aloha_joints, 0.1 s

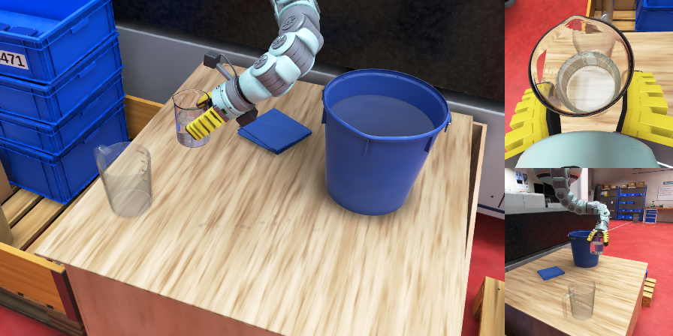R joints -68 0 -14 22 -77 -32 98, 431 156 845, 64 -42 -64, -54 -84 2, 60. Torso joints 709. Camera 668 974 1444, -30 -70 -65, -93 38 2
[-1.183, -0.007, -0.239, 0.386, -1.341, -0.566, 1.715, 0.69, 0.709]

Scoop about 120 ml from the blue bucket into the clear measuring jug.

[-0.958, -0.002, -0.194, 0.391, -1.173, -0.530, 1.640, 0.58, 0.709]
